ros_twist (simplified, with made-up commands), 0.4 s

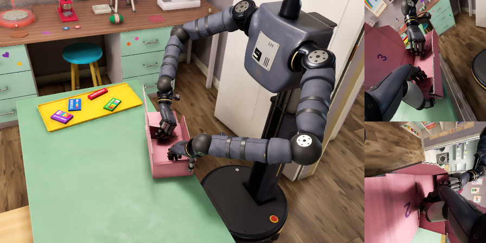R 522 -56 870, 59 19 -78, -31 95 0, 0, tips 25 48 120, 20 61 126, 4 52 122, -12 54 122, -28 56 109. L 503 145 900, 0 -1 -100, -16 99 -1, 59, tips 16 -11 125, 21 -85 126, 4 -85 125, -13 -89 121, -27 -84 109. Base. Camera 943 916 1853, -36 -67 -64, -91 42 7

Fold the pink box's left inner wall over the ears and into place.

right_twist: {linear: {x: 0.000, y: 0.000, z: 0.000}, angular: {x: 0.00, y: 0.00, z: 0.00}}
right_gripper: {position: 0.000}
right_thumb: {thumb_x: 0.000, thumb_y: 0.000, thumb_z: 0.000}
right_index: {index_x: 0.000, index_y: 0.000, index_z: 0.000}
right_middle: {middle_x: 0.000, middle_y: 0.000, middle_z: 0.000}
right_ring: {ring_x: 0.000, ring_y: 0.000, ring_z: 0.000}
right_little: {little_x: 0.000, little_y: 0.000, little_z: 0.000}
left_twist: {linear: {x: 0.021, y: 0.005, z: -0.033}, angular: {x: 0.10, y: -0.01, z: -0.49}}
left_gripper: {position: 0.037}
left_thumb: {thumb_x: 0.001, thumb_y: -0.022, thumb_z: -0.003}
left_index: {index_x: 0.000, index_y: 0.018, index_z: 0.000}
left_middle: {middle_x: 0.000, middle_y: 0.014, middle_z: 0.000}
left_ring: {ring_x: 0.000, ring_y: 0.006, ring_z: 0.000}
left_little: {little_x: 0.000, little_y: 0.009, little_z: 0.000}
cmd_vel: {linear: {x: 0.000, y: 0.000}, angular: {z: 0.000}}
